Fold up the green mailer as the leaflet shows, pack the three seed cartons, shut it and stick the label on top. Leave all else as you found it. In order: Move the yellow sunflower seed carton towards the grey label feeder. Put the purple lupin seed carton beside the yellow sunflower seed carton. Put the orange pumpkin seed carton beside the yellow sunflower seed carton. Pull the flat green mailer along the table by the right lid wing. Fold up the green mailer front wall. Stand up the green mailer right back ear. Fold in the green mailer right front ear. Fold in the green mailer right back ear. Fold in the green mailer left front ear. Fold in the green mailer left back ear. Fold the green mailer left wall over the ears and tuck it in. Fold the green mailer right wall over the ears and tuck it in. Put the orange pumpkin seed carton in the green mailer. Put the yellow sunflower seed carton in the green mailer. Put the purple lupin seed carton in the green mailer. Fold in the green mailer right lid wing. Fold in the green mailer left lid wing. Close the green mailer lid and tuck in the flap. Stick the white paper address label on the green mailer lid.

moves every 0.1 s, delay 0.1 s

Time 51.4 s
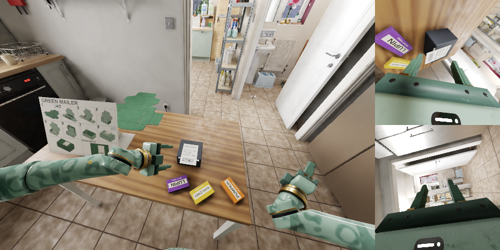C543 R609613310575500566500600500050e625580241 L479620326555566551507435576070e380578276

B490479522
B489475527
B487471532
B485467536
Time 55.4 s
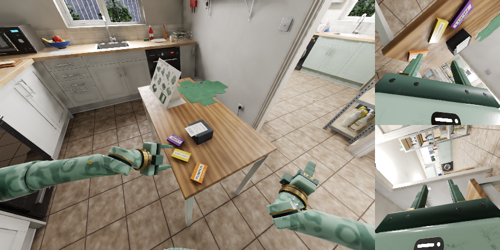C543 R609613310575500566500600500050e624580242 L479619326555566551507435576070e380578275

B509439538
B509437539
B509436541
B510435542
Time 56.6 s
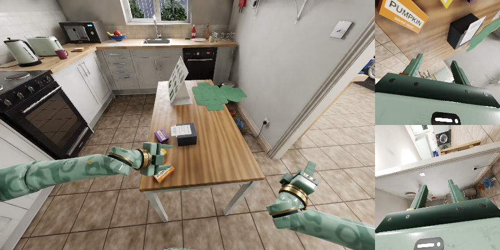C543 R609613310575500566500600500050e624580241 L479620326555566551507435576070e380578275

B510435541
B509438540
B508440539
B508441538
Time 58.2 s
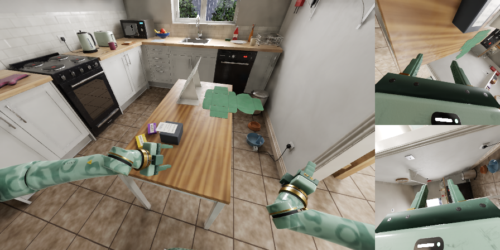C543 R609613310575500566500600500050e624580241 L479620326555566551507435576070e380578275

B500495503
hold
hold
hold
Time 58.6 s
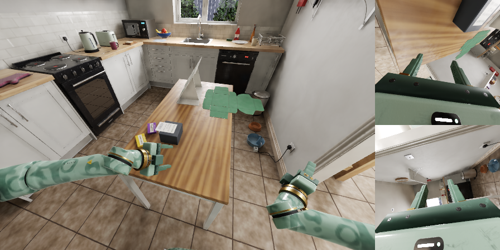C543 R609613310575500566500600500050e625580241 L479620326555566551507435576070e380578275

hold
hold
B499496503
B498491507
B496484513
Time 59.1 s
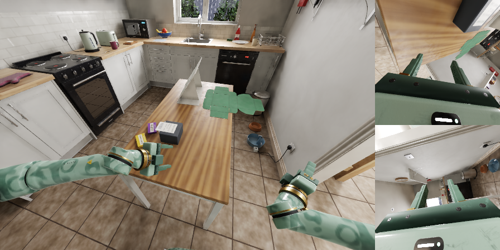C543 R609612310575500566500600500050e625580241 L479620326555566551507435576070e380578276

B495478517
B494473522
B493467526
B492462531
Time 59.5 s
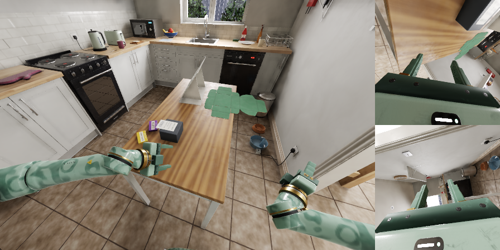C543 R609613310575500566500600500050e625580241 L479620326555566551507435576070e380578275

B491457534
B490454537
B490451539
B490449541
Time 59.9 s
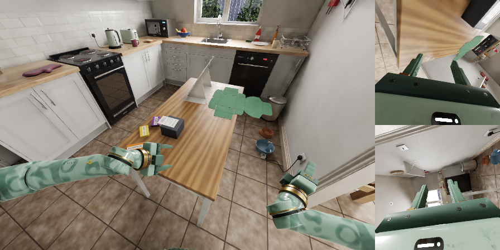C543 R609613310575500566500600500050e624580242 L479619326555566551507435576070e380578275

B489446543
B489445543
B489445543
B489445543
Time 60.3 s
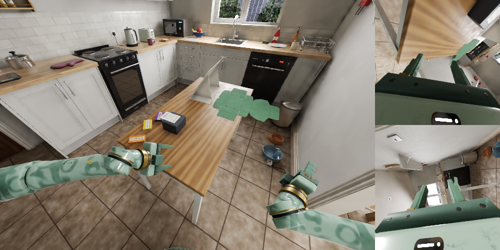C543 R609613310575500566500600500050e622580241 L479619326555566551507435576070e378578278

B490448542
B490450540
B490452538
B490455536
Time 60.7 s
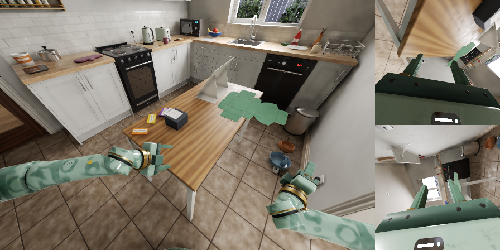C543 R609613310575500566500600500050e623580240 L479620326555566551507435576070e379578278

B492460532
B493465528
B493470524
B494475520
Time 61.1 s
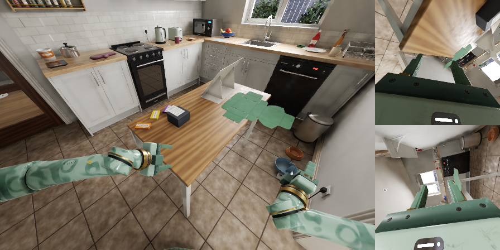C543 R609613310575500566500600500050e623580241 L479620326555566551507435576070e379578277

B496481515
B497488510
B499494505
B500496503
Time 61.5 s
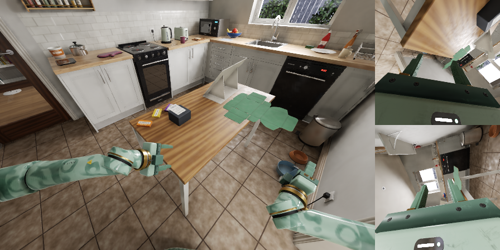C543 R609613310575500566500600500050e624580241 L479620326555566551507435576070e380578276

B501491506
B502483513
B504474520
B505467525
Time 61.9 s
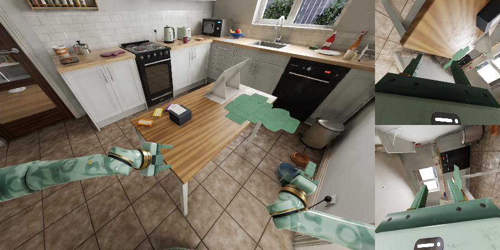C543 R609612310575500566500600500050e625580241 L479620326555566551507435576070e380578275

B505460530
B506454536
B508448541
B509444543
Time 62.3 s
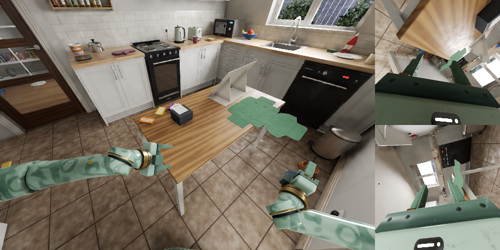C543 R609613310575500566500600500050e625580242 L479619326555566551507435576070e380578276

B510439546
B510436549
B510436549
B510436549
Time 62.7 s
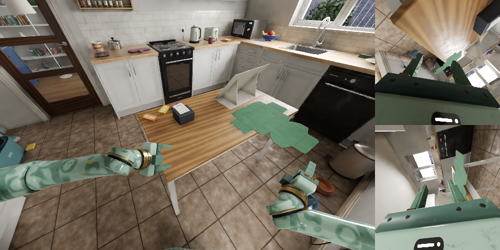C543 R609613310575500566500600500050e624580242 L479619326555566551507435576070e380578275

B511436549
B510438548
B509440546
B508445542
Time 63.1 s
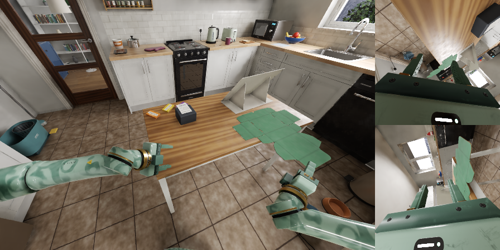C543 R609613310575500566500600500050e622580239 L479620326555566551507435576070e378578277

B508449539
B507454535
B506461530
B504469524
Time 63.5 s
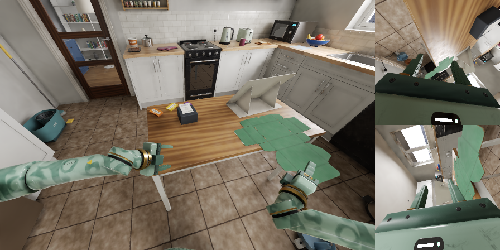C543 R609613310575500566500600500050e624580241 L479620326555566551507435576070e380578275

B503477518
B502484512
hold
hold
